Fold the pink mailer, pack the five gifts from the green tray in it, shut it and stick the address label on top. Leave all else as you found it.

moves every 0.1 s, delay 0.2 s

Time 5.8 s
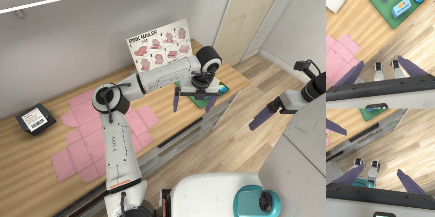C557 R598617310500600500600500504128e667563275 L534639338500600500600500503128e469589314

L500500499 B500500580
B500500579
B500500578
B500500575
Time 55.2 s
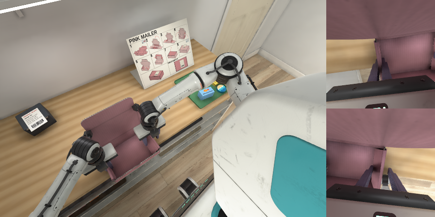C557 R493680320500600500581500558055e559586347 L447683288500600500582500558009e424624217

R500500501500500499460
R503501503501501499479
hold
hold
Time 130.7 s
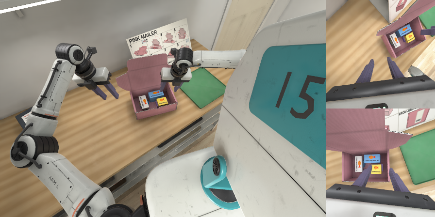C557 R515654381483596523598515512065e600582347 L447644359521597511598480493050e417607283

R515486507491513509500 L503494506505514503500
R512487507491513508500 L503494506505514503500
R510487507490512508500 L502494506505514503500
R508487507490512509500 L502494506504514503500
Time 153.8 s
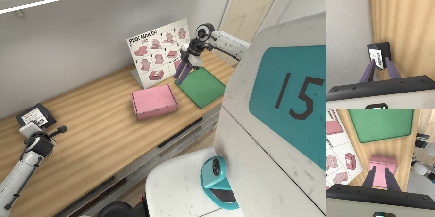C557 R526648390467594489531500405034e605590349 L359666331438553558539585464029e406608221

hold
hold
L498499502
L497487503
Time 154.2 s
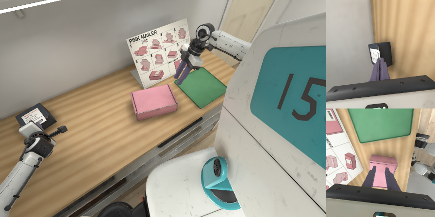C557 R526648390467594489531500405034e605590349 L359665331437552558538585465002e406608220

L496477504
L497468504
L498463503
L501460502
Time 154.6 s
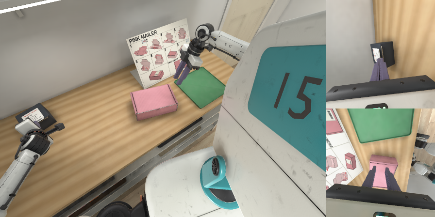C557 R526648391467594489531500405034e605590349 L358660332438553558539585464000e406608220

L511466504500501500500
L528476508500503500500
L542487512500504500500
L548495514500505500500
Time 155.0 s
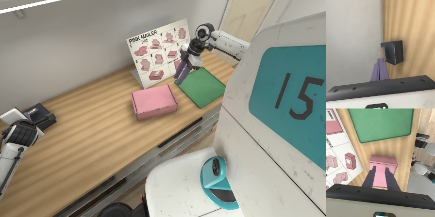C557 R526648390467594489531500405034e605590349 L360644333438553558539585463000e406607219

L550500513500505500500
L550501513501505500500
L551501513500505500500
L551501513500505500500
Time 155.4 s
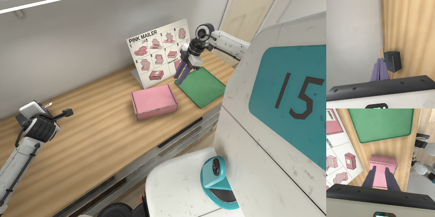C557 R526648390467594489531500405034e605590349 L377640339442553562537585461000e405607223

Re500500500 L550500513500505500500e498500527
L550501513500506500500e499499530
L551500514500506500500
L551502513500505500500
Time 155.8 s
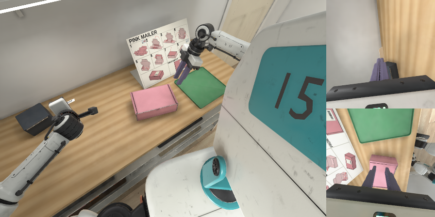C557 R526648390467594489531500405034e605590349 L402641345447553566533585459000e404608233

L551501513500505500500
L550500513500505500500
L551501513499505499500e510499545
L551501513499506499500
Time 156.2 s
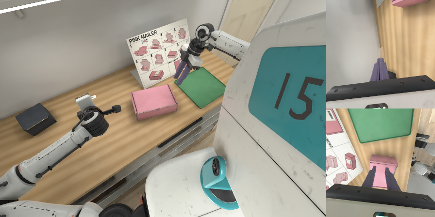C557 R526648390467594489531500405034e605590349 L422641351452553570530585457000e404609250

L550500513500506500500
L550501513500505500500
L551501513500505500500
L551501513500505500500
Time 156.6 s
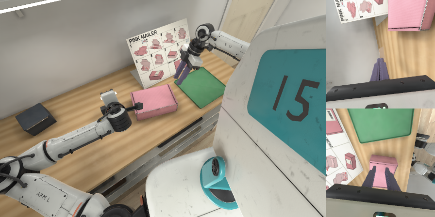C557 R526648391467594489531500405034e605590349 L444641357458553574526585454000e410610270

L551501512500505500500
L551501512500506500500e533500536
L551501512500506500500e535499533
L551501513501506499500e534499529
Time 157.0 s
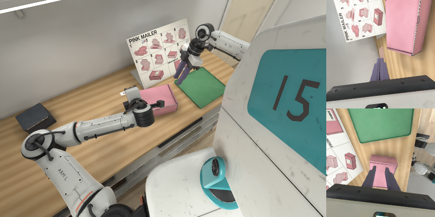C557 R526648390467594489531500405034e605590349 L469642364464553577522585452000e422611289

L551501513500506499500
L550500512500505500500
L539500509500504500500
L518500504
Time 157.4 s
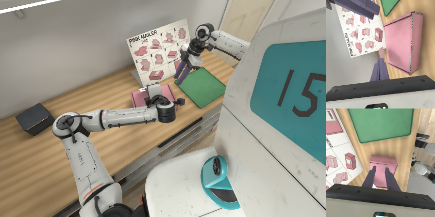C557 R526648391467594489531500405034e605589349 L491642370471553579518585450000e437611303

L503500501
hold
L500500500
R496502499 L501506499
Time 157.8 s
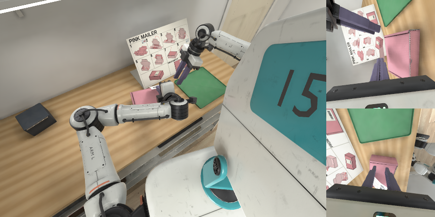C557 R526648390467594489531500405034e605589349 L501642373473553580517585449000e445611308

R489504498 L501517496
R484506497 L501524495
R483506497 L501524494
R483506497 L502522494
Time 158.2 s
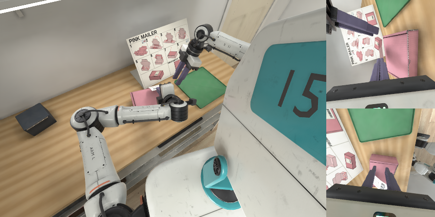C557 R524649390467594489531500405034e603590349 L502644373474553580517585449000e445613308

R483506497 L502521494e502508500
R483506497 L502518494
R483506497 L502516494
R483506496 L502515494
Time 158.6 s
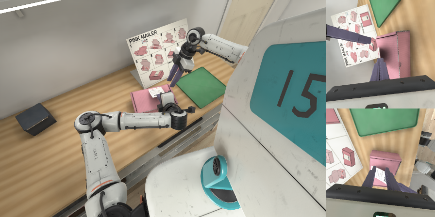C557 R516652388467594489531500405034e598591350 L503655370474553581517585450000e446618308

R483506496 L502513495
R480510495 L501510496
R474516492
R474521491
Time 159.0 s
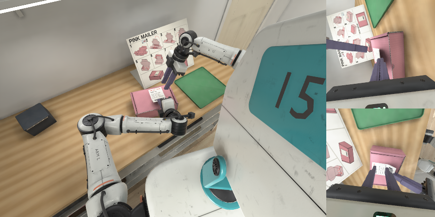C557 R510654387468594489531500405034e592593350 L503661368474553581517585450000e446621307

R478521492 L500501500
R486518495
R494515498
R499510500
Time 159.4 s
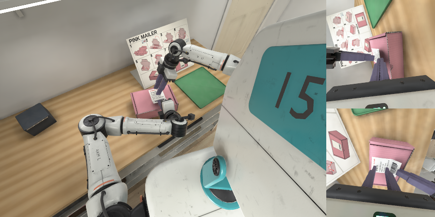C557 R499661383468594489531500405034e583597350 L504663367474553581517585450000e446622307

hold
hold
L500500500500500500510
L500499500
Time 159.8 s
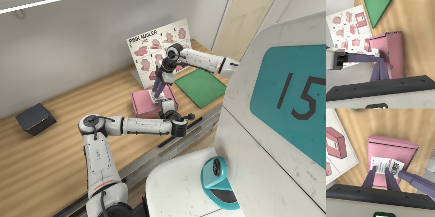C557 R497666382467594490531500405034e582598350 L504663367474553581517585450000e446622307

L500498500
L500497499
L502497492
L505497484
L506498482
